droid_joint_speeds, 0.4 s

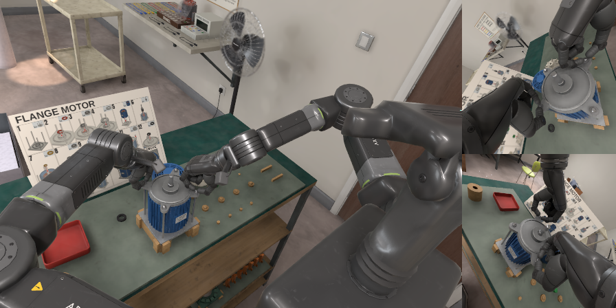R joints 108 36 -109 120 63 -57 68, 434 -52 1045, 1 0 -100, 89 46 1, 0, tips 17 35 106, 19 56 108, 6 44 70, -9 41 61, -21 39 56. L joints 96 32 -97 87 98 -49 -5, 535 51 1043, 0 0 -100, -53 85 0, 1, tips 17 -35 106, 18 -57 109, 7 -44 64, -10 -41 57, -22 -41 52. Torso joints 351. Base. Camera -4 337 1664, 52 -59 -62, -64 -75 17

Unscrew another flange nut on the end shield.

[-0.09, 0.13, 0.05, -0.37, 1.21, 0.55, -2.31, 1.00, 0.000, 0.000, 0.000, 0.000, 0.000, 0.000, 0.000, 0.000, 0.000, 0.000, 0.000, 0.000, 0.000, 0.000, 0.000, 0.14, -0.09, -0.14, 0.37, -1.10, -0.38, 2.18, 1.00, 0.000, 0.000, 0.000, 0.000, 0.000, -0.002, 0.000, 0.000, 0.000, 0.000, 0.000, 0.000, -0.001, -0.002, -0.002, -0.001, 0.000, 0.000, 0.000]
